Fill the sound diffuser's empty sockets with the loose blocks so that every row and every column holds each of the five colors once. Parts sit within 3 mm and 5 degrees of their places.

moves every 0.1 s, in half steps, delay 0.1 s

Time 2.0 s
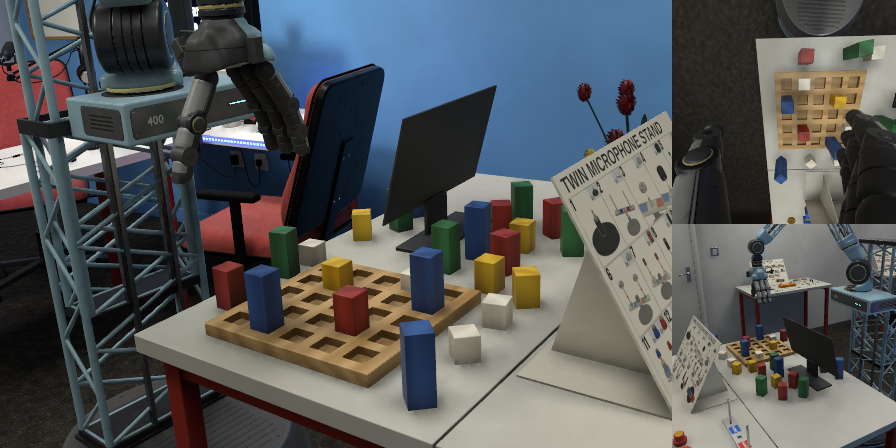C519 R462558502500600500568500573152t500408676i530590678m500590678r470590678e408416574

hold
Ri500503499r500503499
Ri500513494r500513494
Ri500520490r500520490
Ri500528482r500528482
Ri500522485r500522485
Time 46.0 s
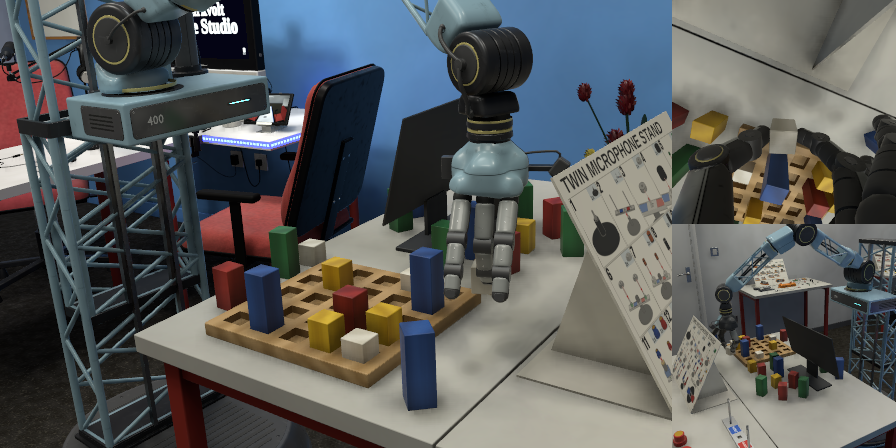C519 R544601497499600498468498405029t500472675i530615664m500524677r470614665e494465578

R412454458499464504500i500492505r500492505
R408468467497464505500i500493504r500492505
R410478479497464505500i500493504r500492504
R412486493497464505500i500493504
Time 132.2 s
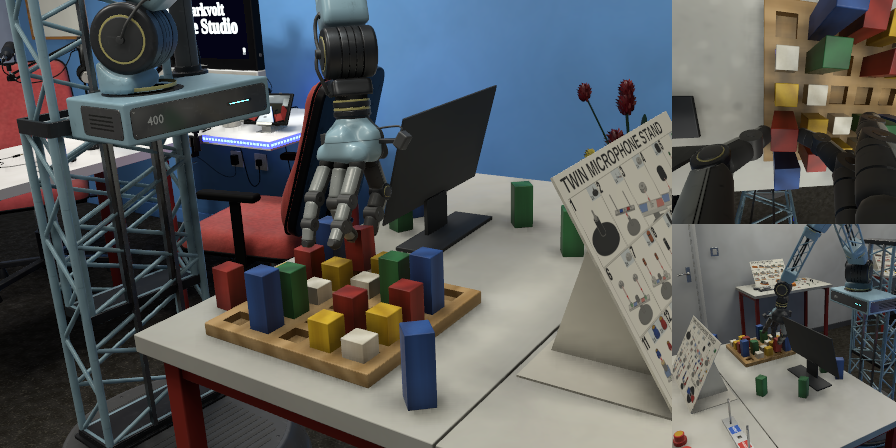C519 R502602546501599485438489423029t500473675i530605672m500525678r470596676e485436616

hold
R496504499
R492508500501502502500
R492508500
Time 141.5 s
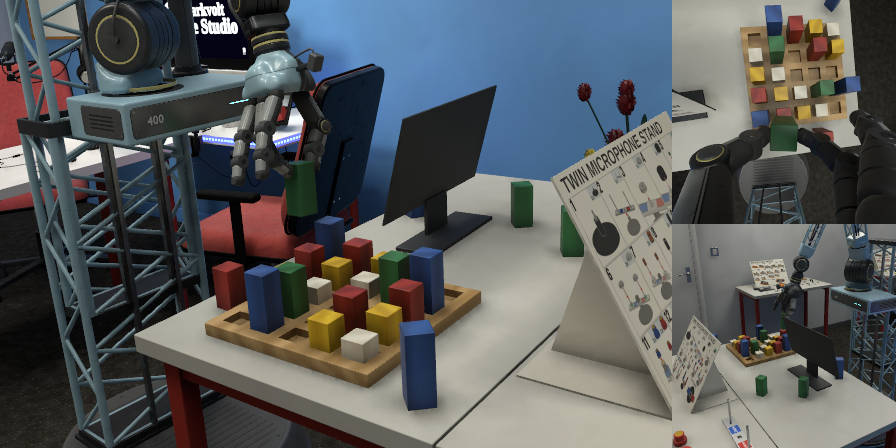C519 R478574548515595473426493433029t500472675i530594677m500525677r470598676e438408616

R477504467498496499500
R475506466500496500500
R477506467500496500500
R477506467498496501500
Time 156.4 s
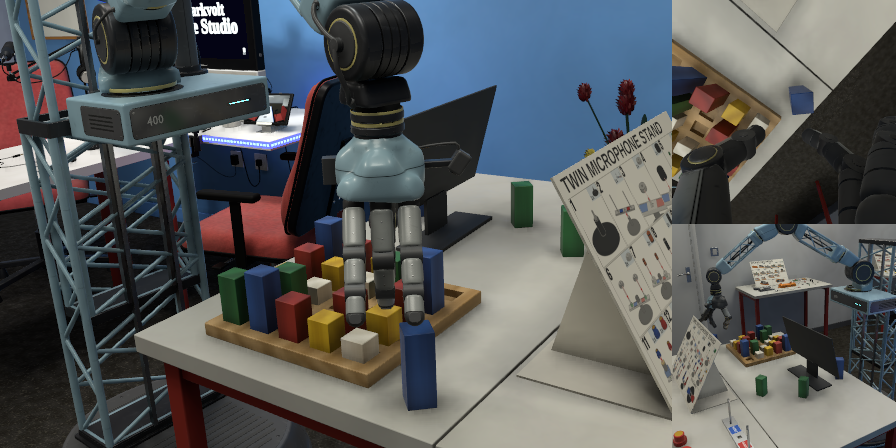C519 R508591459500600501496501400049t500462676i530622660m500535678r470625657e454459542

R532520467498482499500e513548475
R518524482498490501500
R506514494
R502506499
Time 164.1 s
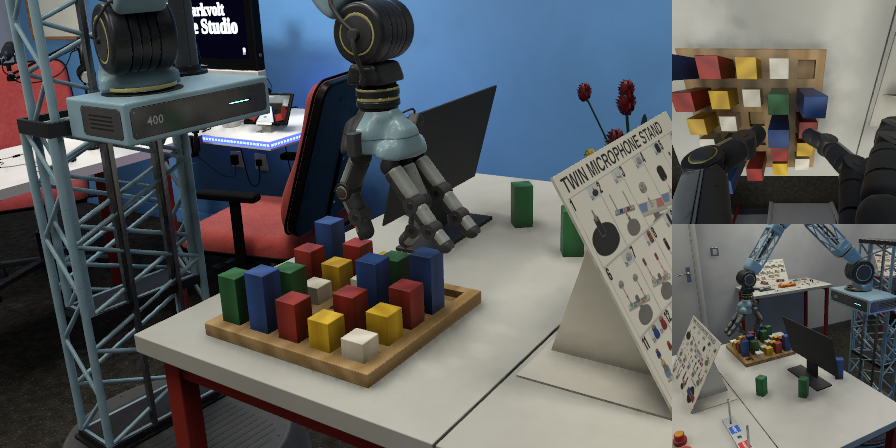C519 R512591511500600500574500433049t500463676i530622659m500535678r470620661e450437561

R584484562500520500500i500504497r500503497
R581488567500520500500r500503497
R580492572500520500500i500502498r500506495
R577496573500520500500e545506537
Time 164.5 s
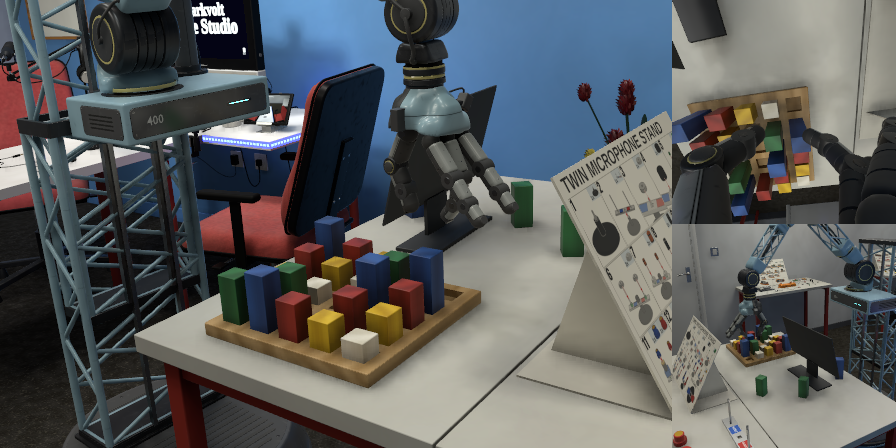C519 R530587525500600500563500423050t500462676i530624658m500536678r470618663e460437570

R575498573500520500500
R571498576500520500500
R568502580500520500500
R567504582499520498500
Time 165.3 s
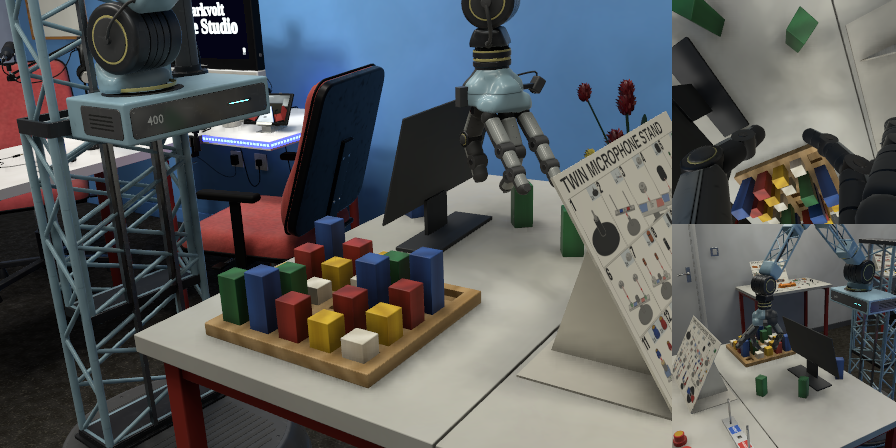C519 R560588559500600500536500407050t500462676i530625657m500536678r470624657e480440590

R551510591502520499500
R549512592502520499500
R545514593499520498500
R542516596499520498500
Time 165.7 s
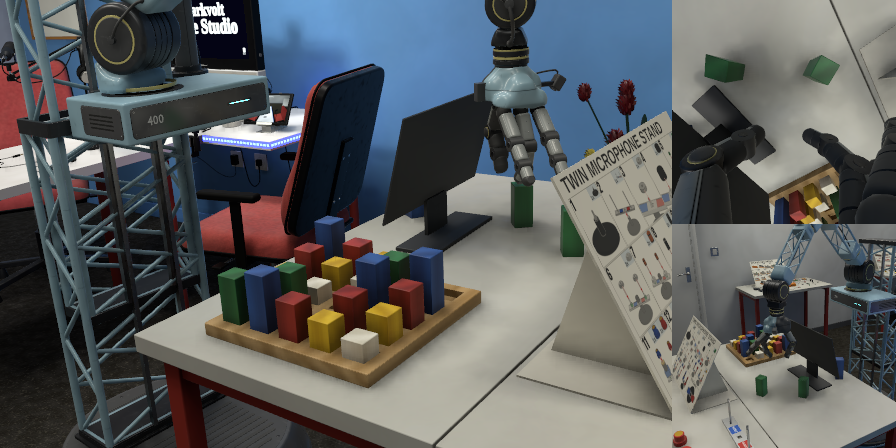C519 R571590579500600500521501402050t500462676i530625657m500536678r470624657e488443601

R538518597500520500500
R536522589500518500500
R530526583500516500500e526520544
R519526563500512500500
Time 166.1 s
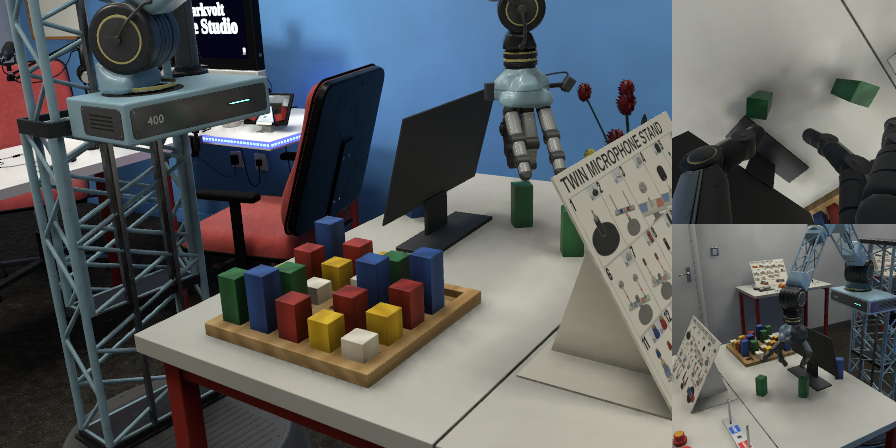C519 R580594599500600500506500400050t500462676i530625657m500536678r470624657e495447614

R512524538499508498500
R506518519
hold
hold
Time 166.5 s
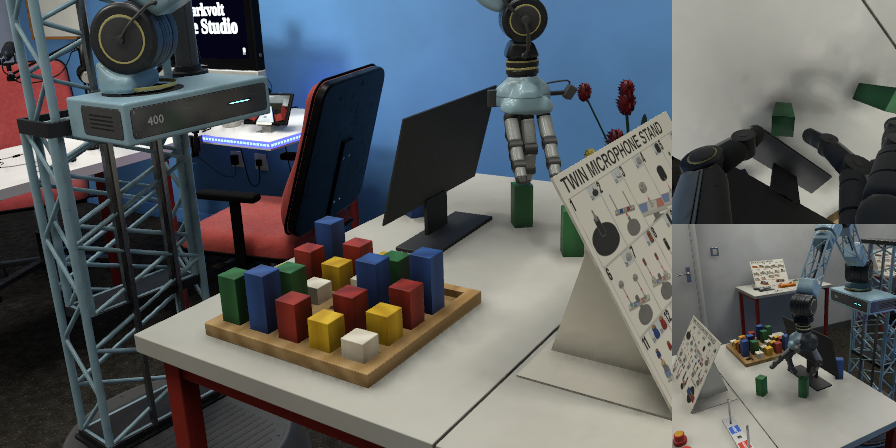C519 R583599609500600499500499400050t500462676i530625657m500536678r470624657e499450620

hold
hold
R502514499501502502500
R501528498t500501500m500499500
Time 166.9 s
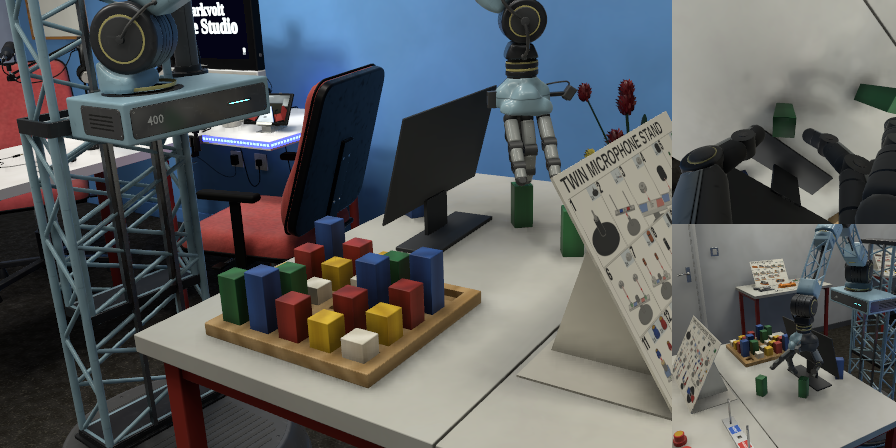C519 R583600609500600500500500400050t500462676i530625657m500536678r470624657e499451620

R499532498502502499500t500504500m500495500
R500526500
R498518501t500504500m500495500
R500510500t500504500m500495500
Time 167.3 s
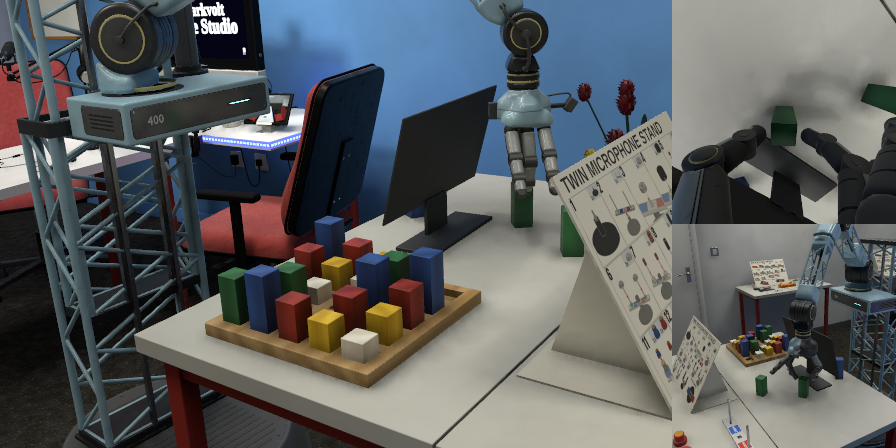C519 R583605609500600501498501400044t500465676i530625657m500532678r470624657e502454619

Rt500504500m500496500
R499500498t500504500m500496500
R500500500t500504500m500496500
R500498500t500504500m500496500
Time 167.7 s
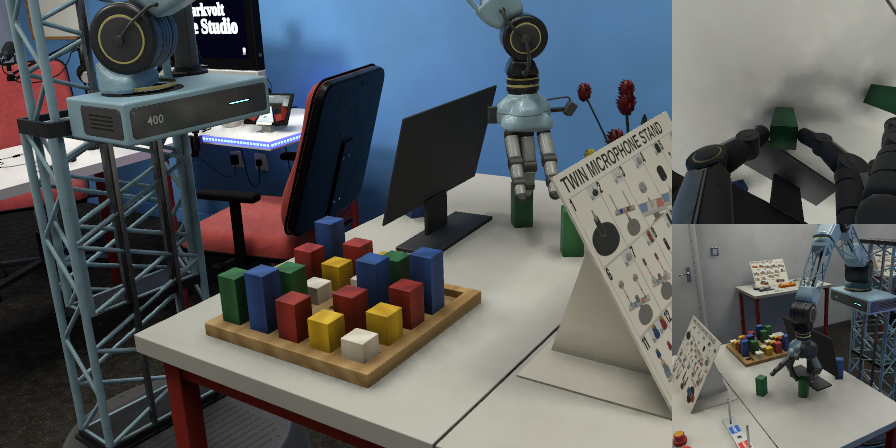C519 R583607609500600501498501400035t500469676i530625657m500528678r470624657e502455619

R500484500i500499501m500495499
R498470494500498500500t500511497i500494505m500482494r500497502
R496464472498494501500t500519493i500493506m500470487r500493506
R492466446498488499500t500522491i500493506m500467485r500492507
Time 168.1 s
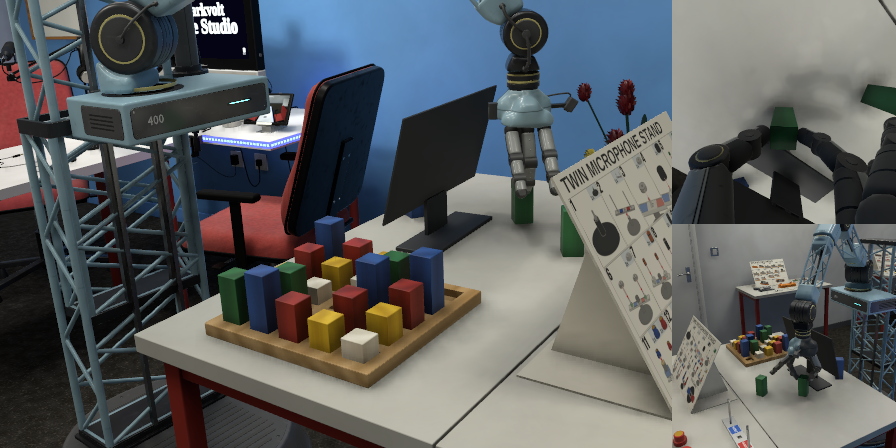C519 R583604609500600500499500400032t500471676i530624658m500526678r470624658e501453619

R489470422498482499500t500523491i500492506m500466485r500492506
R482472407499478498500i500492506r500492506
R478478400499476496500t500522492i500492506r500492506
R473484399497476497500i500492505r500492505
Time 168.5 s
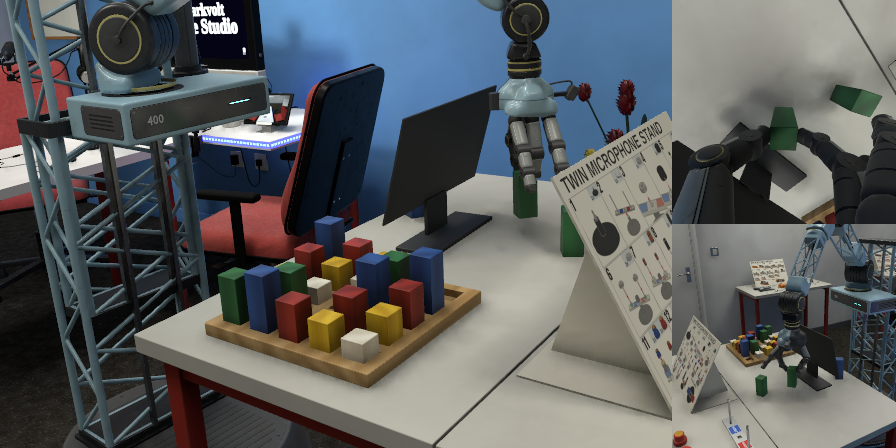C519 R581597593501600499511499401029t500472675i530614666m500525677r470614666e496449611

R468486403497476497500i500492505r500493505
R464488404497474497500i500493504r500497502
R458492404499474496500i500492504r500497502
R453492408499476496500r500501499e456488430
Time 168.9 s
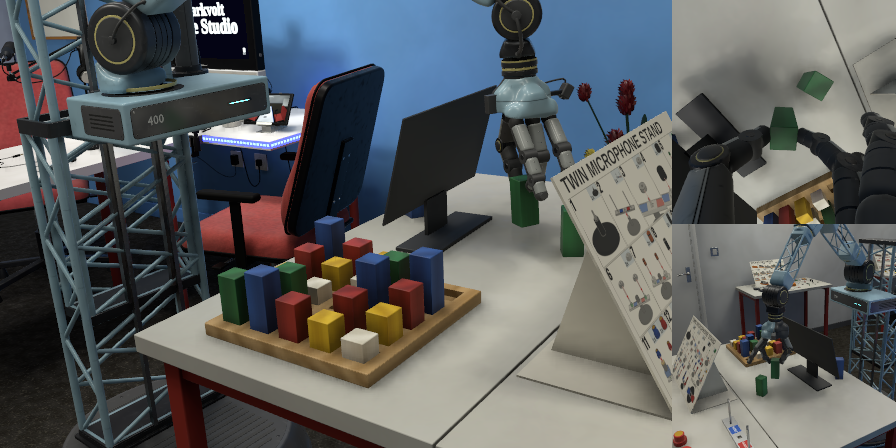C519 R575594572504600498530496405029t500472675i530605671m500525677r470607671e490446598

R449494409499476496500i500494503
R443494411499474496500i500494502
R441498416499474496500
R436500419499474496500
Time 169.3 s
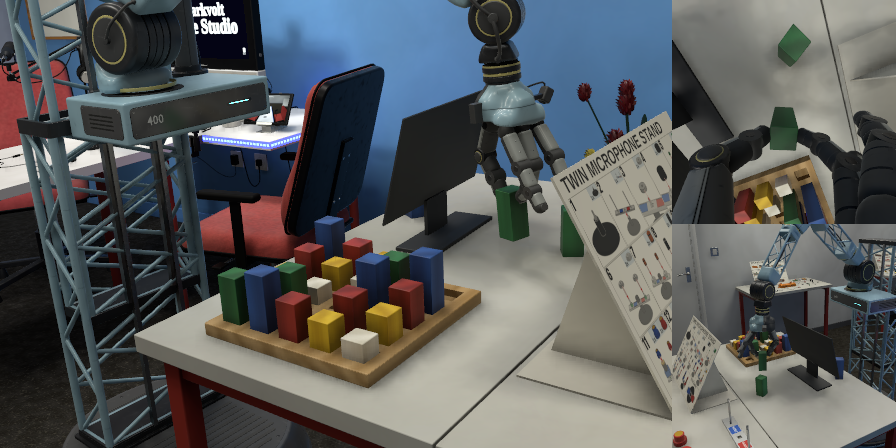C519 R564593552508600498548495412029t500472675i530597675m500525677r470603673e480444583

R430502421499476496500
R427502424498476494500
R424506429501476496500
R423510434501476496500
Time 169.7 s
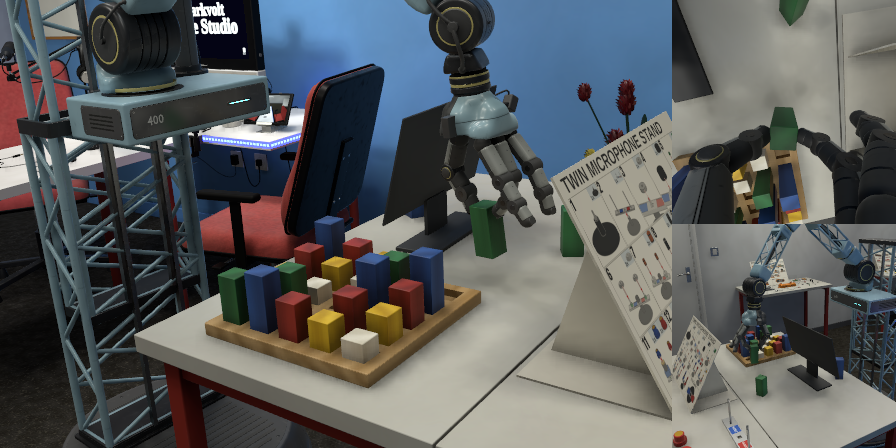C519 R549593535511599499564492423029t500472675i530594676m500525677r470603673e468442570

R427516441501478496500
R437518452501482498500
R457520469500490500500
R476520484500494500500
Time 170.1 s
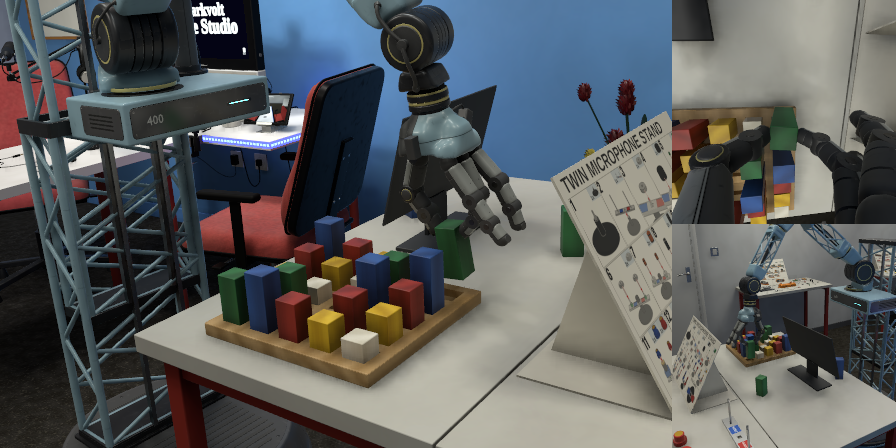C519 R534597522514599501575490435029t500472675i530594676m500525677r470603673e455443558

R490514495
hold
hold
hold
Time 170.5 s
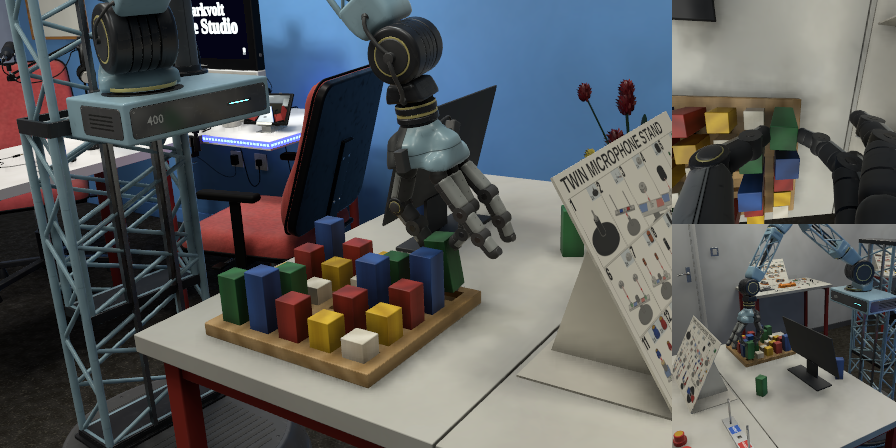C519 R531600520514599502577490437029t500472675i530594676m500525677r470603673e454444556

hold
R501502496498500501500
R502506493
R501508498
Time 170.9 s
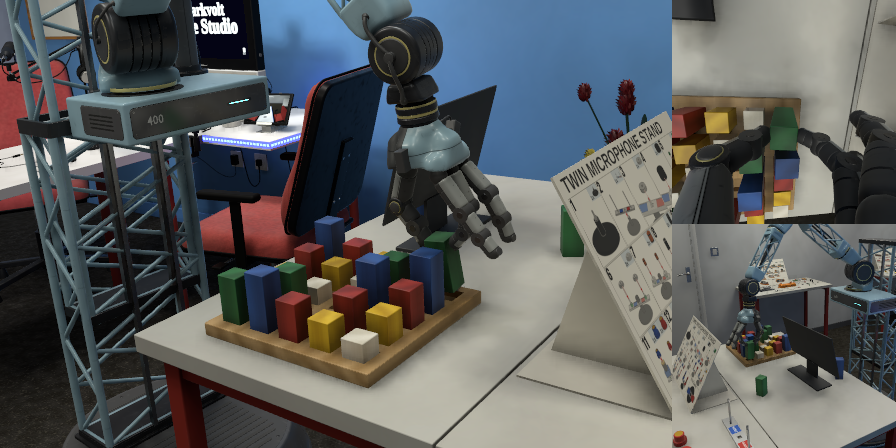C519 R531600520514599501577490437029t500472675i530594676m500525677r470603673e454444556

R499508498
R498506501
R496504499
R491502499
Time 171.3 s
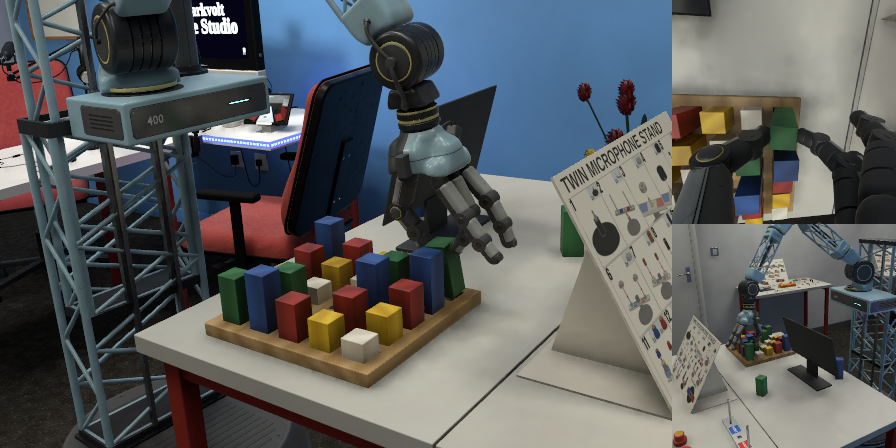C519 R531601519514599501577490437029t500472675i530594676m500525677r470603673e455445555

R489502499
R498504501500498506500
R509506501498498513500
R516510504499500517500
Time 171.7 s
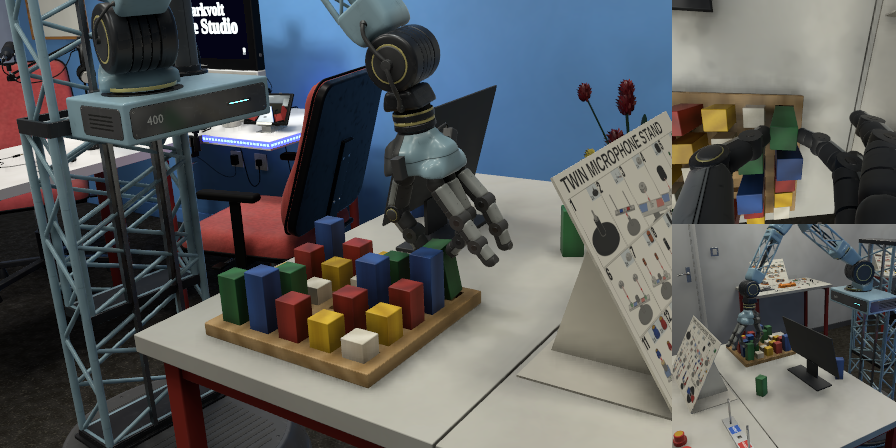C519 R530602519513599501577491437029t500472675i530594676m500525677r470603673e455445555

R518510503499500517500
R513510500498500513500
R509510501497500509500
R504504501
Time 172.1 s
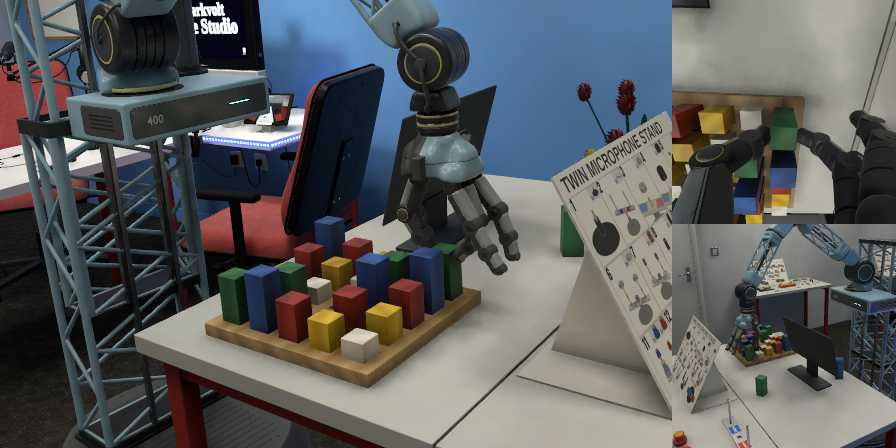C519 R533604519502600500578499438029t500472675i530594676m500525677r470603673e464449559

hold
R500500500500500500500
R500500500
Rt500517495m500474490r500504498
Rt500506498m500491497r500501499
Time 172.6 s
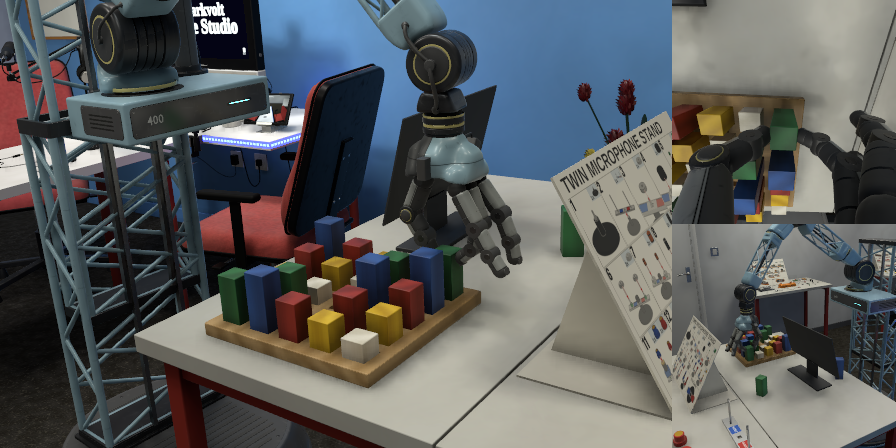C519 R534605520500600499578500437029t500472675i530594676m500525677r470603673e466450560

Rt500499500m500500501r500499500
Rm500501500r500499501
Rt500499500
Rt500499500m500500499
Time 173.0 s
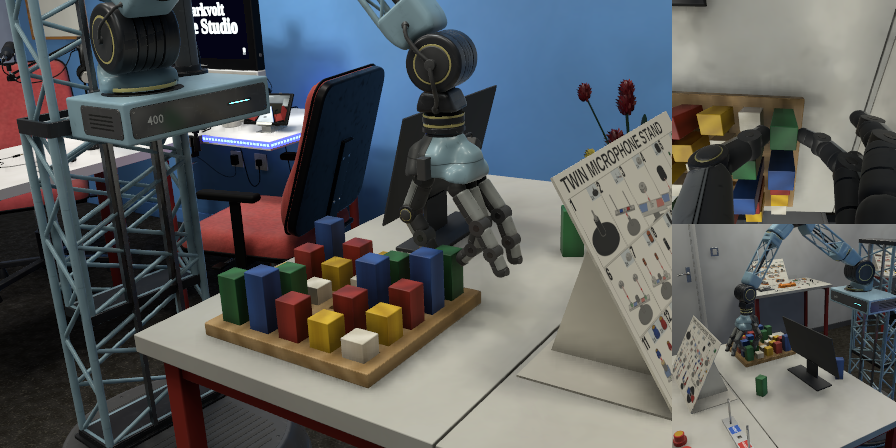C519 R534605520500600499578500437033t500470675i530594676m500527678r470603673e466450560

Rt500497500i500504498m500503500r500502499
Rt500495500m500505500
hold
Rt500498500i500511494r500508494
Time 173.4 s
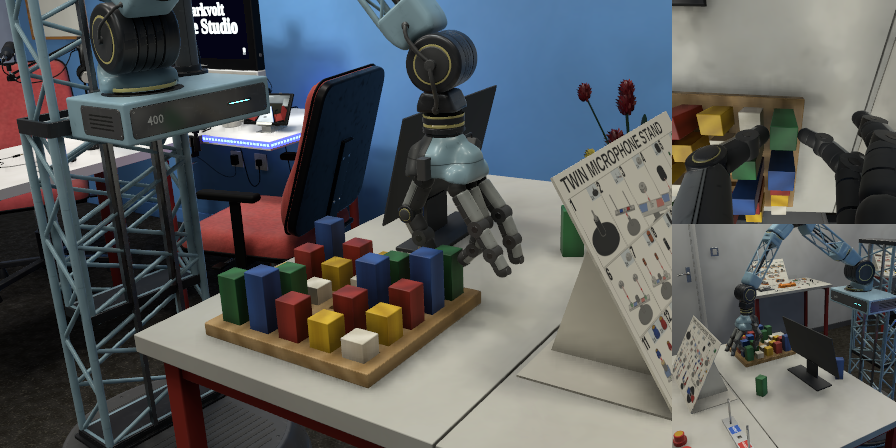C519 R534605520500600499578500437040t500467675i530597674m500530678r470606672e466450560

R500496500i500518490
R500484500r500514490e489494497
R502472506t500498500i500516489m500502500
R508464525500496500500t500497500i500510492m500503500
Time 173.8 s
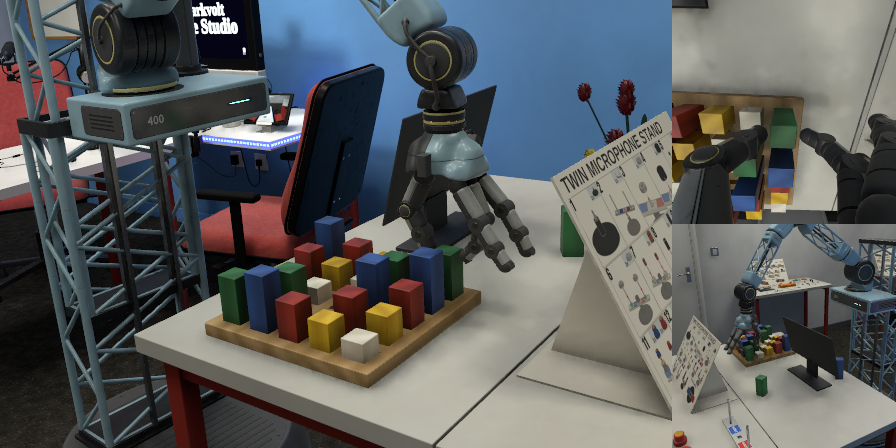C519 R534603520500600499578499437043t500466675i530614665m500532678r470612668e465449560

R522462550500490500500i500509493m500503500r500505496
R534468571500486500500r500505496
R544474581501484502500r500505496
R551482585502482501500r500505496
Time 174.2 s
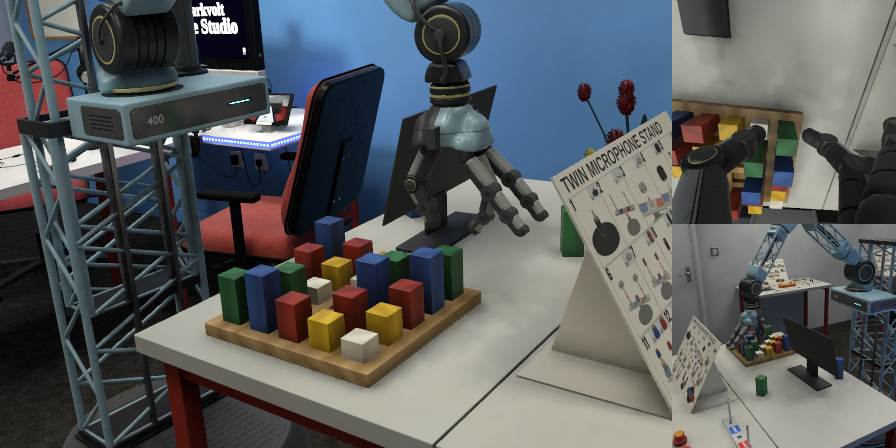C519 R539595531500600499583499444049t500463675i530624657m500535678r470619662e465444565

R557486583502482499500r500504496
R563488575500482500500
R572490572500480500500r500503497
R579496566500480500500r500505496
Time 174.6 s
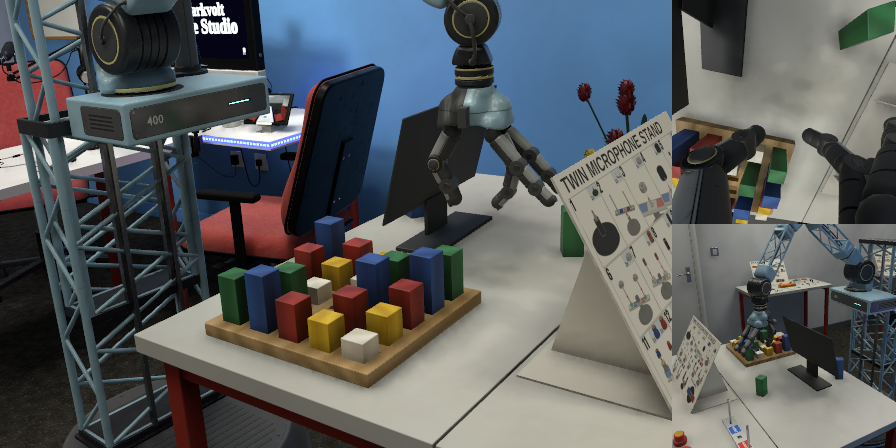C519 R552592549500600499590500456049t500463675i530625657m500535678r470621660e471442573

R582500556500480500500
R588502548502480499500r500503497
R592504541502480499500
R594508534500482500500e551554503
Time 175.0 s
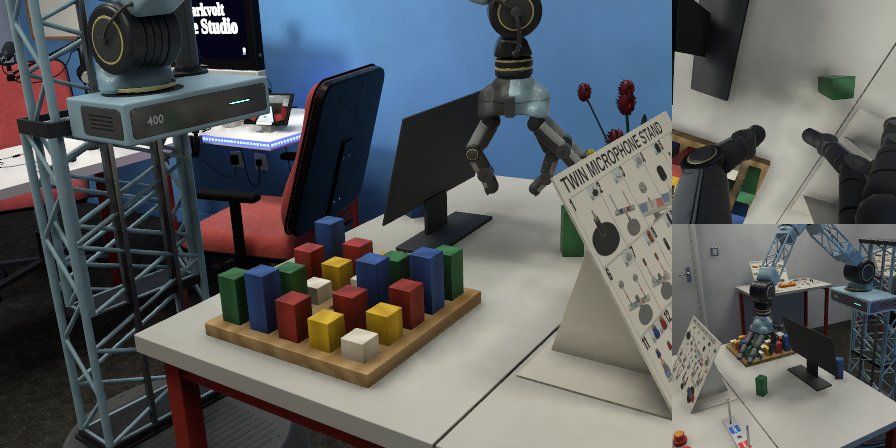C519 R570592561499600500595500470049t500463675i530625657m500535678r470625657e481448578

R594512528499482498500e551560503
R585518518499484498500
R571524512499488498500
R548524506499492498500
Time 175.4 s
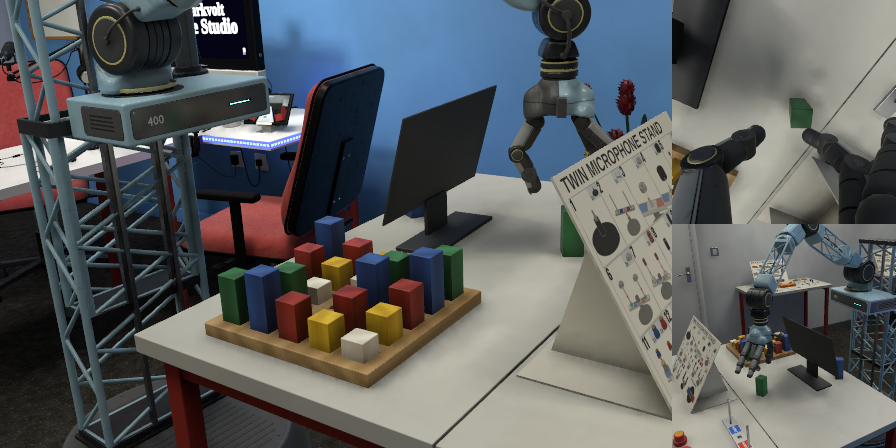C519 R589596566499600500598501482049t500463675i530625657m500535678r470625657e492461579

R528522502
R510512499
R502504499
hold
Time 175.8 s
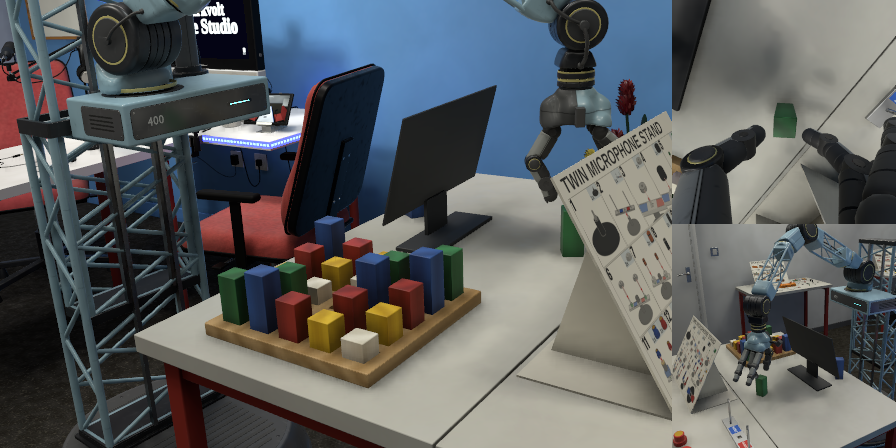C519 R595600567500600500599500484049t500463675i530625657m500535678r470625657e497469580

hold
R500512500
R499524498502500499500t500501500m500498500
R501530498t500504500m500495500
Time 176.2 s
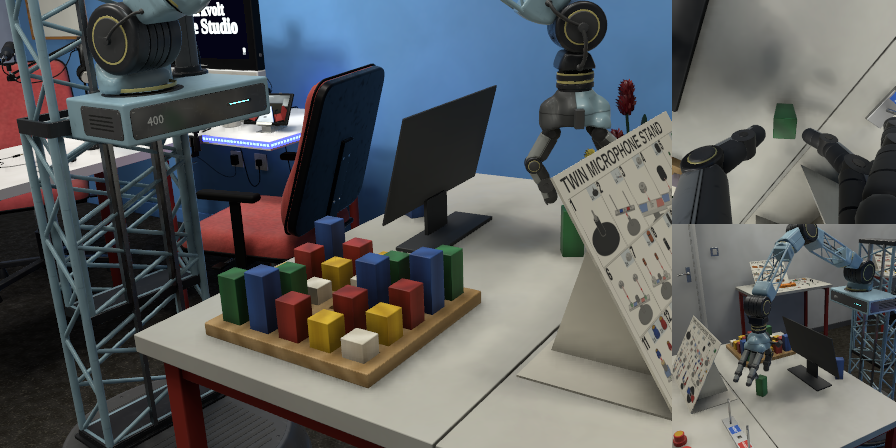C519 R594601567500600500599500484049t500463675i530625657m500535678r470625657e497469580

R499526498
R498518501t500504500m500495500
R500510500t500504500m500495500
R500504500t500504500m500495500
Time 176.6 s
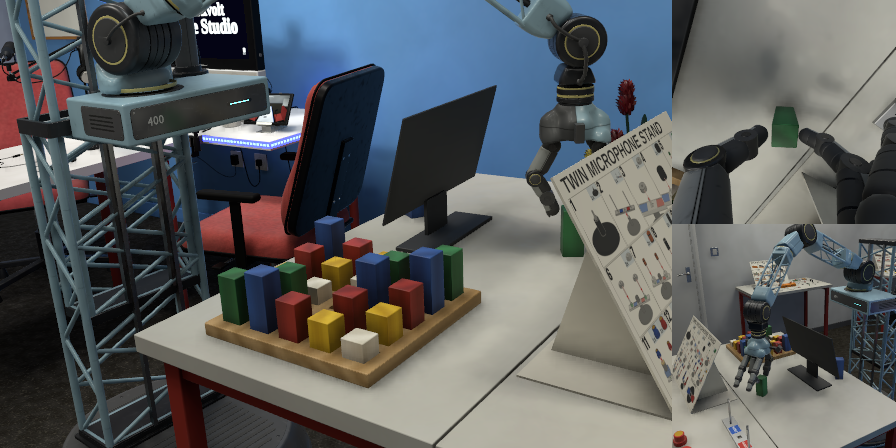C519 R594606566500600500599500484040t500467675i530625657m500530678r470625657e499472579

Rt500504500m500495500
Rt500504500m500495500
R500496500t500499500m500499499
R498482499500498500500t500507498i500497503m500487495r500496503
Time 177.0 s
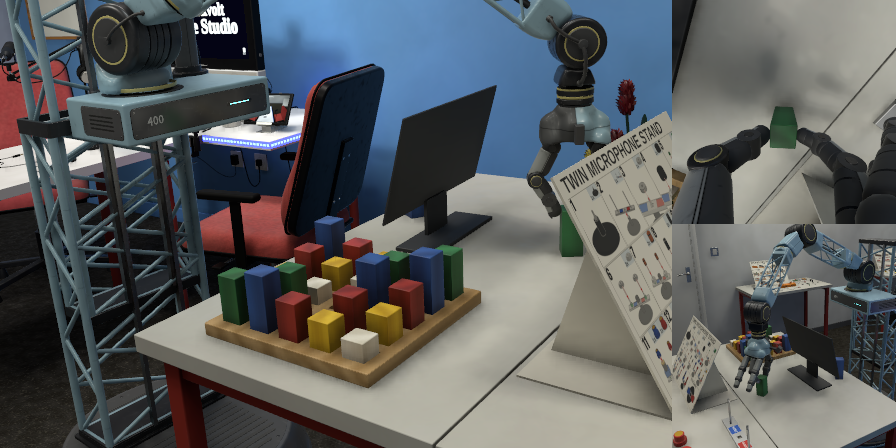C519 R595606566500600500599500484033t500470676i530625657m500526678r470625657e499472579

R491464499500494500500t500516495i500493506m500474490r500493506
R465448496501486498500t500523492i500493506m500467486r500493506
R435442493501478498500i500492506r500492506
R412444487503474497500t500523492i500492506r500492506
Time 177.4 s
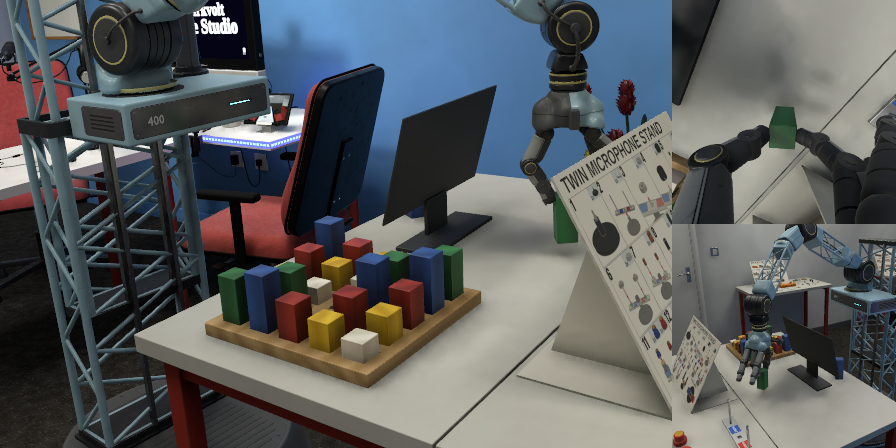C519 R590598566501600501600499492030t500471675i530618662m500524677r470619662e495466578

R401452484504474499500i500492506m500468486r500492506
R398460481504476499500i500492505r500492505
R396464475504476499500i500492505r500492505e415440467
R395466471504476499500i500492505r500492505e412448466
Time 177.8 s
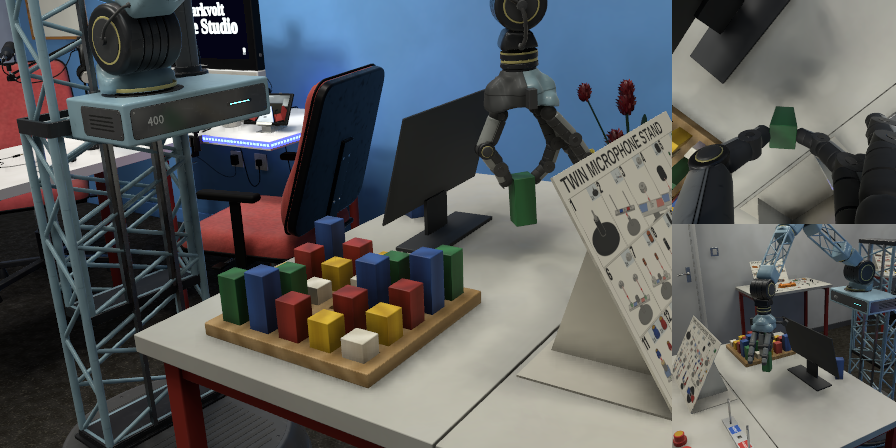C519 R569588562503600503599496511029t500471675i530609669m500524677r470609669e478450573

R396470467504476501500i500492505r500492505e413456468
R397474463504476501500r500492504e415462469
R399478458504476501500e415466469
R399482451504476501500i500499500r500496502e417474469
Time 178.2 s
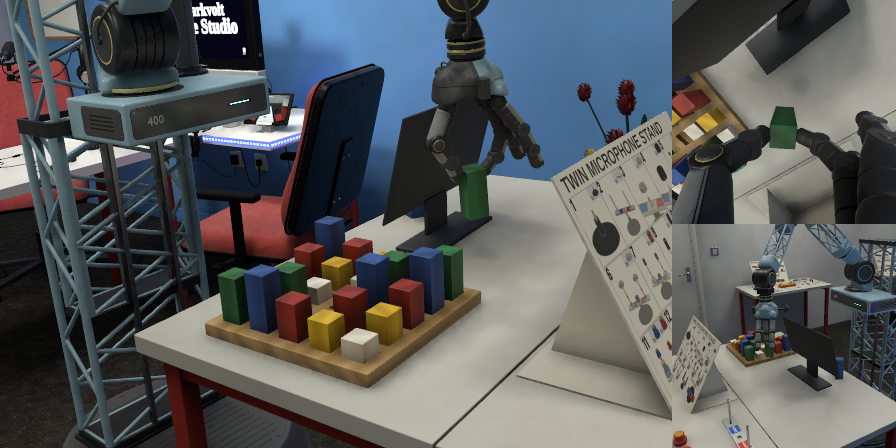C519 R547582555504600505596495529029t500471675i530600674m500524677r470599674e459439566

R401484449504476501500r500496502e417480469
R403488444504476501500
R406492439504476501500i500497501
R409500434504476501500
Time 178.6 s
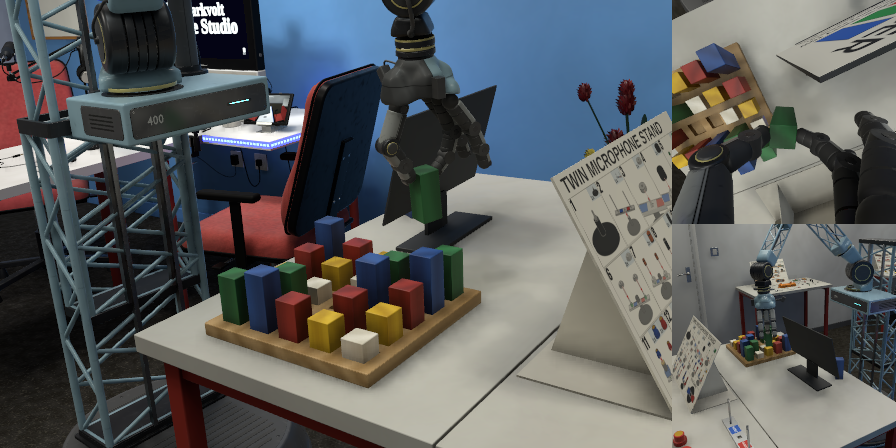C519 R526579543504600508589493546029t500471675i530600674m500524677r470595676e441434560

R412504431504476501500
R415512428504476501500i500497501
R421520426504474501500
R427532426502474501500
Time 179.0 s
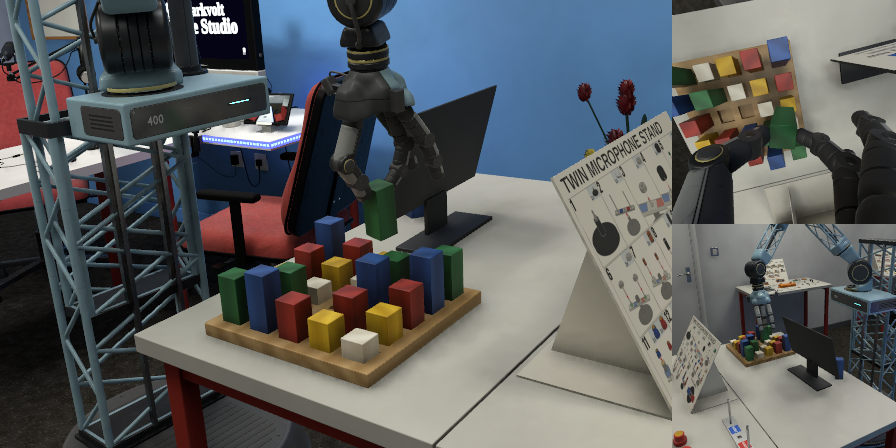C519 R507581528502599512578491561029t500471675i530596676m500524677r470595677e426435553

R435546430502476499500e455542449
R449560442502478499500
R464568459502482501500
R483558478501488502500
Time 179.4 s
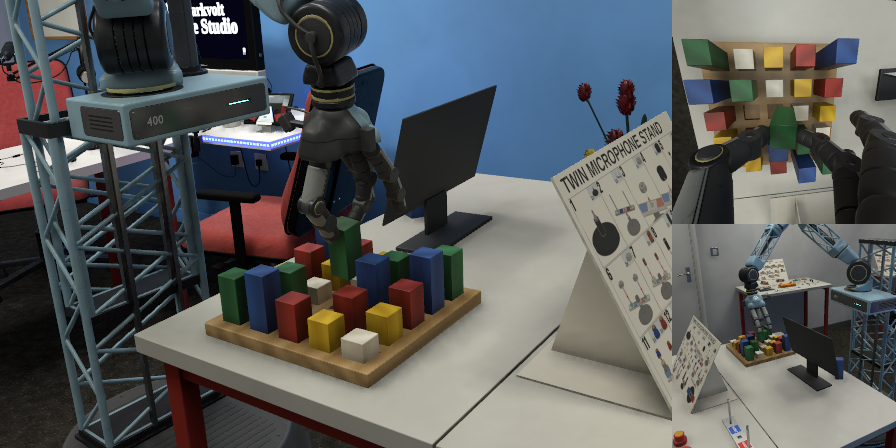C519 R494591514500599515566489574029t500471675i530595676m500524677r470595677e417443541

R493540492500492500500
R498520499
hold
hold
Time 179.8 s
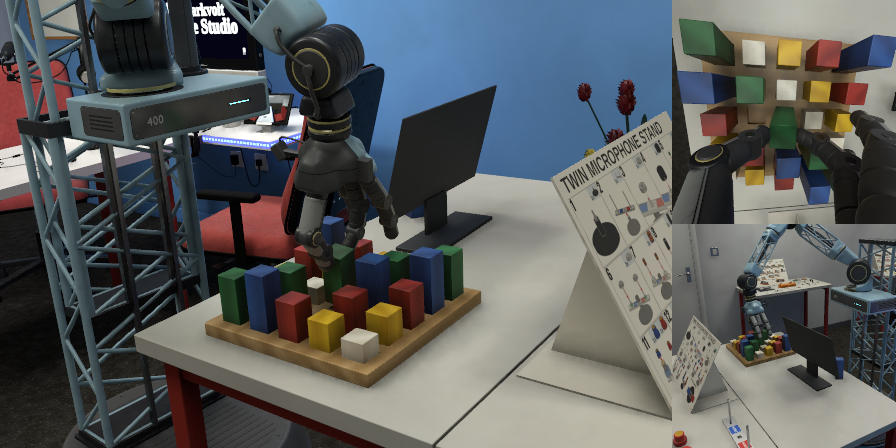C519 R493599512499599516562488577029t500471675i530595676m500524677r470595677e417450536

hold
R507500502497500503500
R511504503495500506500
R509506503495500504500
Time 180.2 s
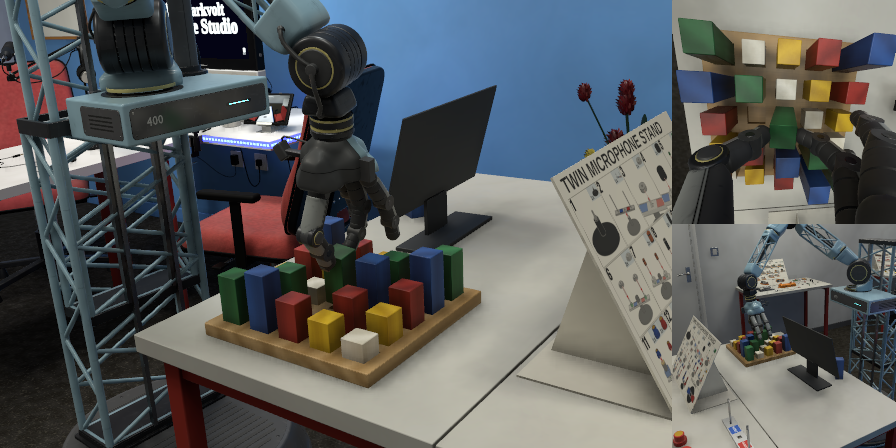C519 R494599513498599514562490578029t500471675i530595676m500524677r470595677e419450536

R502506501
R499506498
R501506498
R502504493
